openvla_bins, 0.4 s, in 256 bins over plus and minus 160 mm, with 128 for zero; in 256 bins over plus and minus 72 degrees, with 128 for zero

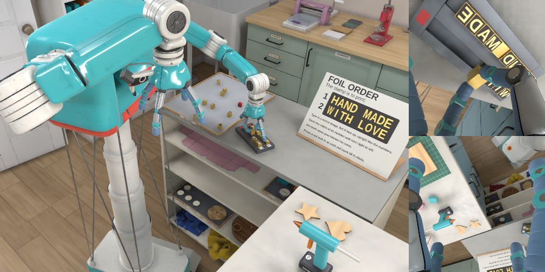R -72 -52 836, -1 79 61, 37 -56 74, 126, tips 0 -73 123, 72 0 123, 0 72 123, -72 0 123. L 198 -28 1566, -1 80 60, 90 -26 36, 15, tips 0 13 123, 89 0 114, 0 -15 123, -89 0 115. Base. Camera 990, 1 -79 -61

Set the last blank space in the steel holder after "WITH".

128 128 128 128 128 128 255 128 128 128 128 128 128 128 128 128 128 128 128 128 131 130 128 128 128 0 128 128 128 128 128 128 128 128 128 128 128 128 128 128 128
